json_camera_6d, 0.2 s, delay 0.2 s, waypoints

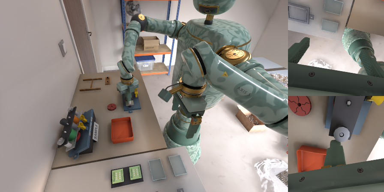R -89 17 807, -1 77 64, 80 -37 47, 0. L 126 79 461, -2 77 63, -20 -62 76, 110. Base. Camera 1528, 2 -77 -63
{"right": {"position": [-0.089, 0.017, 0.807], "rotation": [-0.598, -0.517, 0.612, 0.801, -0.374, 0.467], "gripper": 0.000}, "left": {"position": [0.126, 0.079, 0.461], "rotation": [-0.980, 0.113, -0.165, -0.199, -0.624, 0.756], "gripper": 0.110}, "base": [0.000, 0.000, 0.000]}

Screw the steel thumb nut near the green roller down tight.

{"right": {"position": [-0.101, 0.013, 0.812], "rotation": [-0.599, -0.520, 0.610, 0.801, -0.372, 0.469], "gripper": 0.000}, "left": {"position": [0.126, 0.079, 0.462], "rotation": [-0.980, 0.114, -0.165, -0.199, -0.623, 0.756], "gripper": 0.110}, "base": [0.000, 0.000, -0.001]}
